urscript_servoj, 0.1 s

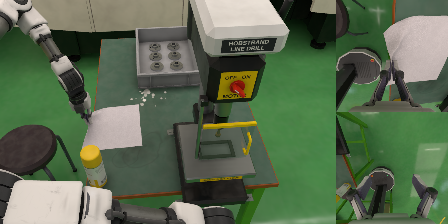R joints 128 0 65 0 -63 0, 679 -247 1048, 0 0 -100, 0 -100 0, 96. L joints 137 77 128 -120 -46 -33, 345 451 787, 12 -1 -99, 99 0 12, 2. Torso joints 663. Camera 592 -428 1732, 6 69 -72, 100 -9 0
servoj([2.2378, 0.0015, 1.1405, -0.0009, -1.0968, 0.0001]) # right
rq_move(0) # right
servoj([2.3887, 1.3484, 2.2395, -2.0957, -0.8039, -0.5824]) # left
rq_move(249) # left
set_torso([0.663])

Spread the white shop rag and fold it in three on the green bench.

servoj([2.2348, 0.0018, 1.1376, -0.0021, -1.0963, 0.0004]) # right
servoj([2.3823, 1.4290, 2.2529, -2.1957, -0.8305, -0.5711]) # left
rq_move(240) # left
